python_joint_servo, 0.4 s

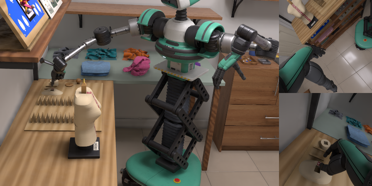R joints 73 47 -85 51 48 -98 148, 512 -554 69, 12 -26 -96, -71 -70 10, 10, tips 15 29 125, 15 65 125, 6 44 74, -10 40 66, -21 39 60. L joints 69 97 -42 97 108 -101 -43, 338 494 362, -23 27 -93, -60 72 36, 96, tips 15 12 123, 21 -106 124, 4 -106 125, -13 -107 122, -28 -104 102. Torso joints 285. Base. Camera 1662 1096 910, -70 -58 -41, -66 75 6
right.servo_j([1.271, 0.815, -1.485, 0.885, 0.837, -1.714, 2.576])
right.gripper.move(0.010)
right.move_thumb(0.015, 0.029, 0.125)
right.move_index(0.015, 0.065, 0.125)
right.move_middle(0.006, 0.044, 0.074)
right.move_ring(-0.010, 0.040, 0.066)
right.move_little(-0.021, 0.039, 0.060)
left.servo_j([1.213, 1.690, -0.725, 1.701, 1.894, -1.770, -0.758])
left.gripper.move(0.096)
left.move_thumb(0.015, 0.012, 0.123)
left.move_index(0.021, -0.106, 0.124)
left.move_middle(0.004, -0.106, 0.125)
left.move_ring(-0.013, -0.107, 0.122)
left.move_little(-0.028, -0.104, 0.102)
torso.move(0.285)
base.move(0.000, 0.000, 0.000)

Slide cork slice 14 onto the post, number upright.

right.servo_j([1.227, 0.749, -1.482, 0.771, 0.826, -1.645, 2.567])
right.gripper.move(0.011)
